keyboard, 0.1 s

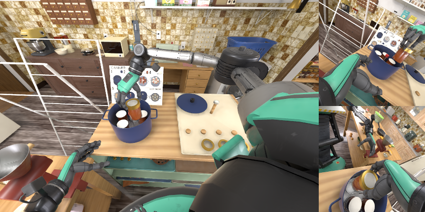R -127 332 378, 3 100 -1, -72 1 -69, 61, tips 15 7 124, 24 83 125, 7 83 125, -10 43 56, -22 42 51. L -229 430 183, 68 47 56, 64 0 -77, 90, tips 15 6 124, 21 -99 125, 4 -100 125, -13 -100 121, -28 -100 105. Base. Head -32 42. Camera 599, 0 68 73, 100 -1 0

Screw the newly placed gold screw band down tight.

R> f10 j1 x15
